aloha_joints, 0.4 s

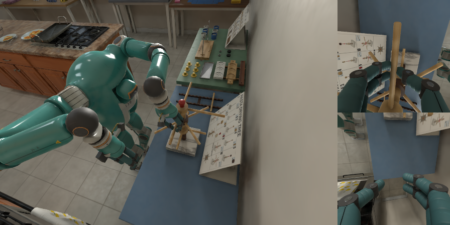R joints 133 108 -102 116 109 -92 33, 367 -401 379, 18 1 -98, 98 0 18, 34, tips 0 -26 146, 12 25 146, -12 25 147. L joints 115 3 -65 54 -98 96 -105, 475 -182 322, 25 1 -97, -97 -2 -25, 7, tips 0 12 145, 12 -11 147, -12 -12 147. Torso joints 478. Base. Camera 624 -547 902, -27 58 -77, 95 30 -10
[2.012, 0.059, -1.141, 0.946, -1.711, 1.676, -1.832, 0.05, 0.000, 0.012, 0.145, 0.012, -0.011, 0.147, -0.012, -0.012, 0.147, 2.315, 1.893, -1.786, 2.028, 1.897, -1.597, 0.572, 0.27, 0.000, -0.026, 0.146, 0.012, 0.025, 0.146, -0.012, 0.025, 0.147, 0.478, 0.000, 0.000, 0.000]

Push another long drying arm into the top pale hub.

[2.016, 0.058, -1.139, 0.943, -1.710, 1.679, -1.834, 0.05, 0.000, 0.013, 0.145, 0.012, -0.012, 0.147, -0.012, -0.013, 0.147, 2.315, 1.893, -1.786, 2.028, 1.897, -1.598, 0.573, 0.26, 0.000, -0.026, 0.146, 0.012, 0.024, 0.146, -0.012, 0.024, 0.147, 0.478, 0.000, 0.000, 0.000]
